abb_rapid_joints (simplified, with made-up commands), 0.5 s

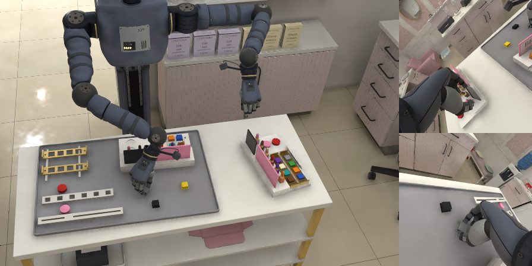R joints 74 3 -99 59 -135 85 -69, 643 -44 26, 0 0 -100, 71 -70 1, 11, tips 15 27 124, 15 64 126, 6 43 74, -10 40 66, -21 39 60. L joints 89 92 -92 122 70 -54 31, 460 390 197, 1 0 -100, -100 10 -1, 21, tips 15 -22 124, 15 -72 125, 6 -44 74, -10 -40 66, -21 -39 60. Torso joints 757. Base. Camera 1764 -155 1468, -68 19 -71, 22 97 5
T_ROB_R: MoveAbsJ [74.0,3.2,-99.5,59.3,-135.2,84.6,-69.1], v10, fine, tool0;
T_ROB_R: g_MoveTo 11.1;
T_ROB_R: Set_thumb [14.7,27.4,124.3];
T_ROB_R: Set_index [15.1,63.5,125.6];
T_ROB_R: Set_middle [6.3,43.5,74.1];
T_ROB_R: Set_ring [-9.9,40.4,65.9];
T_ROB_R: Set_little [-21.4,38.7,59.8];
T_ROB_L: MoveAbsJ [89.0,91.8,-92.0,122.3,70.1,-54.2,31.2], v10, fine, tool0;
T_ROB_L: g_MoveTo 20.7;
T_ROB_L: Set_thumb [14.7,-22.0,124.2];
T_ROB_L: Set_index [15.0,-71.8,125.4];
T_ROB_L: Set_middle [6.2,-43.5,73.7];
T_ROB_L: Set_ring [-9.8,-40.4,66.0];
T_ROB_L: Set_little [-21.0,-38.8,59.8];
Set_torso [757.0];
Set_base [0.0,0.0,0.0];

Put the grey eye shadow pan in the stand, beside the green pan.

T_ROB_R: MoveAbsJ [79.8,6.9,-97.7,69.8,-132.2,90.5,-69.8], v150, fine, tool0;
T_ROB_R: g_MoveTo 0.0;
T_ROB_R: Set_thumb [16.8,41.7,120.1];
T_ROB_R: Set_index [17.1,52.0,121.7];
T_ROB_R: Set_middle [6.4,43.6,68.4];
T_ROB_R: Set_ring [-9.8,40.4,60.2];
T_ROB_R: Set_little [-20.1,39.6,54.9];
T_ROB_L: MoveAbsJ [89.0,91.8,-92.0,122.4,70.1,-54.2,31.2], v10, fine, tool0;
T_ROB_L: g_MoveTo 21.0;
T_ROB_L: Set_thumb [14.9,-22.3,124.2];
T_ROB_L: Set_index [14.9,-70.7,125.4];
T_ROB_L: Set_middle [6.1,-43.7,74.0];
T_ROB_L: Set_ring [-9.9,-40.1,65.3];
T_ROB_L: Set_little [-20.7,-38.8,59.8];
